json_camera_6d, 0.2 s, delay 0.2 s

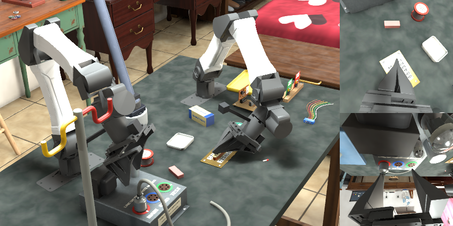R -95 147 1373, 53 82 21, 29 -41 87, 75. L 130 105 1601, -63 75 19, -27 -45 85, 0. Camera 908, -4 -87 -48
{"right": {"position": [-0.095, 0.147, 1.373], "rotation": [-0.799, 0.397, 0.452, 0.286, -0.410, 0.866], "gripper": 0.075}, "left": {"position": [0.130, 0.105, 1.601], "rotation": [-0.726, -0.486, -0.487, -0.271, -0.449, 0.852], "gripper": 0.000}}

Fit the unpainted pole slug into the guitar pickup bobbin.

{"right": {"position": [-0.095, 0.147, 1.373], "rotation": [-0.799, 0.397, 0.452, 0.286, -0.410, 0.866], "gripper": 0.075}, "left": {"position": [0.137, 0.063, 1.589], "rotation": [-0.716, -0.484, -0.504, -0.305, -0.432, 0.849], "gripper": 0.051}}
